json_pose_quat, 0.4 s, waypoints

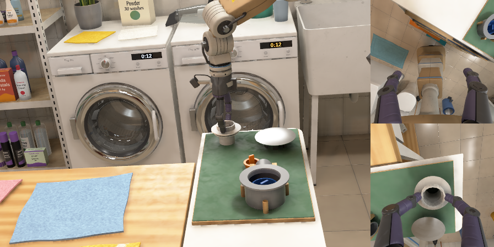R 332 -644 71, 0 0 -100, -65 -76 0, 45, tips 0 -30 145, 0 32 146. L 283 -29 292, 0 0 -100, 0 -100 0, 126, tips 0 75 146, 0 -74 147. Base. Camera 934 606 711, -33 -85 -41, -91 40 -11
{"right": {"position": [0.332, -0.644, 0.071], "rotation": [0.001, -0.938, 0.346, 0.000], "gripper": 0.045, "thumb": [0.000, -0.030, 0.145], "index": [0.000, 0.032, 0.146]}, "left": {"position": [0.283, -0.029, 0.292], "rotation": [0.001, -1.000, 0.000, 0.001], "gripper": 0.126, "thumb": [0.000, 0.075, 0.146], "index": [0.000, -0.074, 0.147]}, "base": [0.000, 0.000, 0.000]}

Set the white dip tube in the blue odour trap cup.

{"right": {"position": [0.352, -0.544, 0.120], "rotation": [0.001, -0.990, 0.140, 0.002], "gripper": 0.031, "thumb": [0.000, -0.007, 0.138], "index": [0.000, -0.001, 0.135]}}
